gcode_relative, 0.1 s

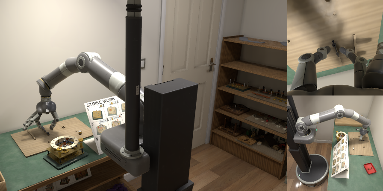R 765 176 68, 2 6 -100, 36 93 6, 27, tips 0 -26 176, 30 125 157, 0 24 178, -30 125 157. Base. Camera -746 699 842, 71 -61 -35, -65 -76 3

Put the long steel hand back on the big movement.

G91 G1 X0.0 Y0.3 Z0.1 A0.0 B0.0 C0.0 S27.1
